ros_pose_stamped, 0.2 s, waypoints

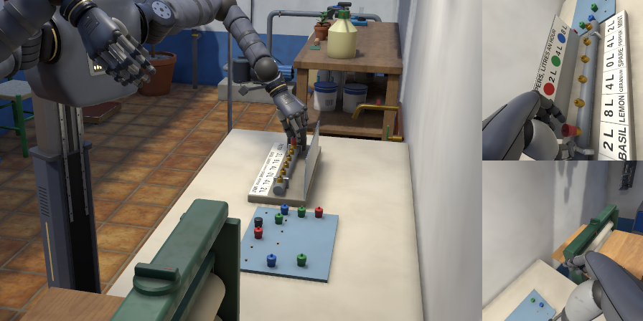R 528 -251 449, 43 61 -67, 76 -65 -11, 96, tips 15 -12 123, 21 106 124, 4 106 125, -13 107 122, -28 104 102. L 431 445 91, 13 23 -96, -91 40 -2, 19, tips 15 -22 124, 15 -71 125, 7 -43 74, -10 -41 64, -21 -39 58. Base. Camera 1359 -1049 696, -56 74 -36, 80 61 1
right_pose: {position: {x: 0.5277, y: -0.2512, z: 0.4488}, orientation: {x: -0.839, y: -0.363, z: -0.346, w: 0.213}}
right_gripper: {position: 0.0960}
right_thumb: {thumb_x: 0.0149, thumb_y: -0.0120, thumb_z: 0.1231}
right_index: {index_x: 0.0211, index_y: 0.1056, index_z: 0.1242}
right_middle: {middle_x: 0.0039, middle_y: 0.1063, middle_z: 0.1253}
right_ring: {ring_x: -0.0126, ring_y: 0.1067, ring_z: 0.1216}
right_little: {little_x: -0.0282, little_y: 0.1044, little_z: 0.1022}
left_pose: {position: {x: 0.4308, y: 0.4455, z: 0.0905}, orientation: {x: -0.542, y: 0.829, z: 0.064, w: 0.119}}
left_gripper: {position: 0.0192}
left_thumb: {thumb_x: 0.0153, thumb_y: -0.0225, thumb_z: 0.1245}
left_index: {index_x: 0.0153, index_y: -0.0706, index_z: 0.1249}
left_middle: {middle_x: 0.0066, middle_y: -0.0428, middle_z: 0.0738}
left_ring: {ring_x: -0.0102, ring_y: -0.0411, ring_z: 0.0643}
left_little: {little_x: -0.0211, little_y: -0.0388, little_z: 0.0582}
base: {forward: 0.0000, left: 0.0000, turn_left: 0.000}

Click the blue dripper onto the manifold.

right_pose: {position: {x: 0.5276, y: -0.2511, z: 0.4489}, orientation: {x: -0.838, y: -0.363, z: -0.346, w: 0.213}}
left_pose: {position: {x: 0.4551, y: 0.4033, z: 0.1297}, orientation: {x: -0.494, y: 0.859, z: 0.060, w: 0.121}}
left_gripper: {position: 0.0190}
left_thumb: {thumb_x: 0.0159, thumb_y: -0.0220, thumb_z: 0.1236}
left_index: {index_x: 0.0152, index_y: -0.0703, index_z: 0.1249}
left_middle: {middle_x: 0.0066, middle_y: -0.0428, middle_z: 0.0739}
left_ring: {ring_x: -0.0102, ring_y: -0.0402, ring_z: 0.0655}
left_little: {little_x: -0.0208, little_y: -0.0388, little_z: 0.0595}
